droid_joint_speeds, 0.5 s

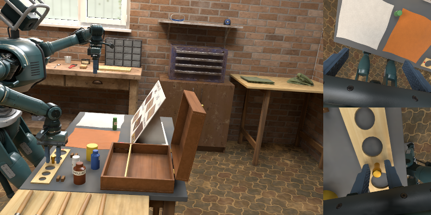R joints 59 94 -91 126 -109 64 -47, 272 -398 821, 0 -1 -100, -99 11 0, 30. L joints 111 31 -87 102 111 -100 74, 406 92 1121, 0 0 -100, 0 -100 0, 110. Torso joints 395. Base. Camera 521 -1559 1404, 15 95 -28, 99 -14 7

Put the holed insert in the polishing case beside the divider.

[0.00, -0.01, 0.00, -0.01, 0.00, 0.00, 0.00, 1.00, 0.00, 0.00, 0.00, 0.00, 0.00, 0.00, 0.00, 0.00, 0.000, 0.000, 0.000, 0.000]
